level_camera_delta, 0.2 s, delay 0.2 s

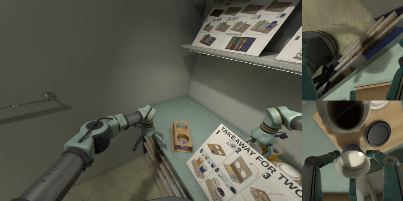R 559 562 373, 0 100 0, -60 0 -80, 74, tips 0 -44 147, 39 22 147, -40 23 147. L -18 619 465, 0 100 1, -16 -1 99, 142, tips 0 109 127, 93 -54 131, -95 -55 129. Base. Camera 652, 0 54 84, 100 0 0

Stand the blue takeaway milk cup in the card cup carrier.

R500484500500500500481t500511498i487493497m514493497 L500500500t500500501i503498497m500500500 B500500500
